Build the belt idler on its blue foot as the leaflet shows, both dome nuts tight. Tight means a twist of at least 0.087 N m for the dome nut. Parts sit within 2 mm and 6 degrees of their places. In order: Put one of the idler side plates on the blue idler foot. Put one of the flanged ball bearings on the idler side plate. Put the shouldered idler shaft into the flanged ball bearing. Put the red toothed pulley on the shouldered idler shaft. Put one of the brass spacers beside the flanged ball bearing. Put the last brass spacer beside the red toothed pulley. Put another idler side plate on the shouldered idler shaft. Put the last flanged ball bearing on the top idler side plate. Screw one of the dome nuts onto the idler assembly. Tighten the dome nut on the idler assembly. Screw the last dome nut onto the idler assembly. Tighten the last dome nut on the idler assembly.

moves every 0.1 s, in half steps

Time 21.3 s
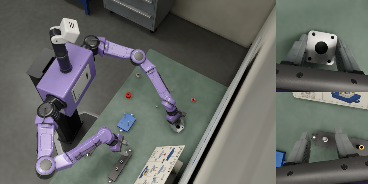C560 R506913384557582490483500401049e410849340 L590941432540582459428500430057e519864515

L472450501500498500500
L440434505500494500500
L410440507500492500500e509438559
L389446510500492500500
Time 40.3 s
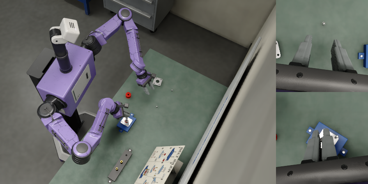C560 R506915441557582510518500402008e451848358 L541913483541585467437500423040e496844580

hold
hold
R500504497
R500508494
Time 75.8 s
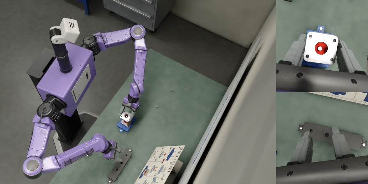C560 R497913374553585493487500401041e395850340 L502917438471582451414500551061e518842544

L503504500
L504508502
L504512502
L503512500
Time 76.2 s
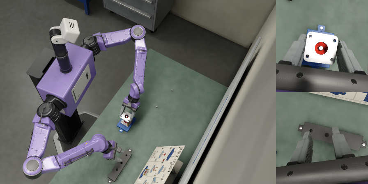C560 R497913374553585493487500401041e395850340 L502919439471582451414500551061e518842543

hold
L500504500
hold
hold
L500508500
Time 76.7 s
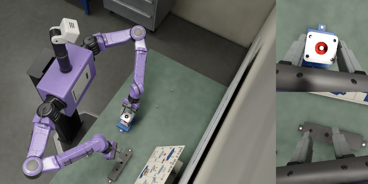C560 R497913374553585493487500401041e395850340 L502920439471582451414500551061e518843543

L500516500
L500522500
L500522500
L501520501
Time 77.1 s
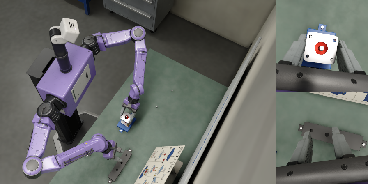C560 R496912374553585493487500401041e395850340 L502922438471581450414501551061e518844543

L501520501
hold
hold
hold
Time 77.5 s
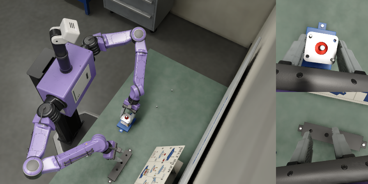C560 R497913374553585493487500401041e395850340 L502924439470582451414499551061e519845542

L500502500499500499511
hold
hold
L500500500
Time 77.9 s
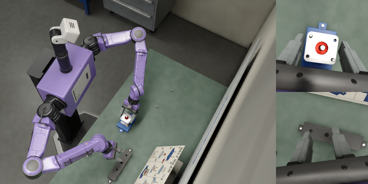C560 R497913374553585493487500401041e395850340 L503924439471582451414500551072e519845542

L500494500
L500474500
L501450504500498500500
L513438526501490501500
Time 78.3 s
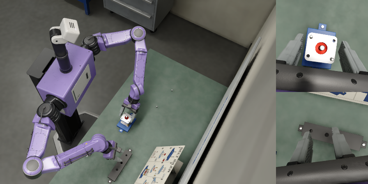C560 R497913374553585493487500401041e395850340 L503920439471582451414500551072e518843543

L524446554503480500495
L539470583506468500500
L547496605506462500497
L552512617506456500500
